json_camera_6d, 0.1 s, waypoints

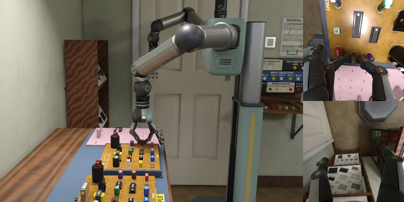R 9 -175 1999, -1 98 19, 0 19 -98, 126, tips 0 -75 145, 23 74 147, 0 74 147, -23 74 147. L -39 171 1324, 0 98 19, -100 0 -1, 10, tips 0 15 144, 23 -81 144, 0 -12 146, -23 -87 141. Base. Camera 1237, 1 -98 -19
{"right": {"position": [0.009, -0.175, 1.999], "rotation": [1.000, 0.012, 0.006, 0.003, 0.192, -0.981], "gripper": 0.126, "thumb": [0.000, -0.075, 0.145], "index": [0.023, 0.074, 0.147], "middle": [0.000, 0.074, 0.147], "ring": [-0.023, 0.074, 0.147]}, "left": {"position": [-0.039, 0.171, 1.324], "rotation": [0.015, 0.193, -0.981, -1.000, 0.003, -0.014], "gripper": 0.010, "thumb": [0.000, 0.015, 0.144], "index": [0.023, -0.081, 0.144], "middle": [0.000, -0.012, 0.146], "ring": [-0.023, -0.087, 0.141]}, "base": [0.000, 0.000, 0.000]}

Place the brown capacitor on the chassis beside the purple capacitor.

{"right": {"position": [0.009, -0.175, 1.998], "rotation": [1.000, 0.012, 0.006, 0.003, 0.193, -0.981], "gripper": 0.126, "thumb": [0.000, -0.075, 0.145], "index": [0.023, 0.074, 0.147], "middle": [0.000, 0.074, 0.147], "ring": [-0.023, 0.074, 0.147]}, "left": {"position": [-0.039, 0.169, 1.324], "rotation": [0.015, 0.194, -0.981, -1.000, 0.004, -0.015], "gripper": 0.000, "thumb": [0.000, 0.004, 0.139], "index": [0.023, -0.080, 0.144], "middle": [0.000, 0.006, 0.138], "ring": [-0.023, -0.089, 0.140]}, "base": [0.000, 0.000, 0.000]}
